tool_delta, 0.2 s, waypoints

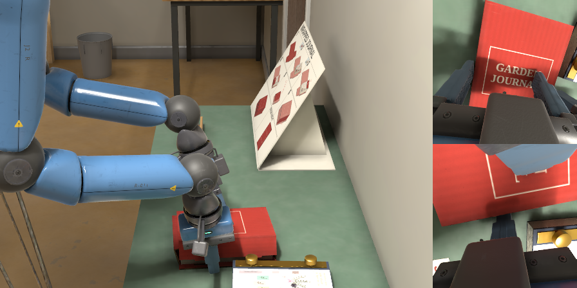R -12 776 1128, 12 97 21, 99 -14 10, 0. L 6 734 1249, 35 93 -13, 12 -18 -98, 94. Base. Camera 792, 0 42 91, 100 1 0

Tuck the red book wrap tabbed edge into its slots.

R503502496500502500501 L497503507507500501500 B500500500
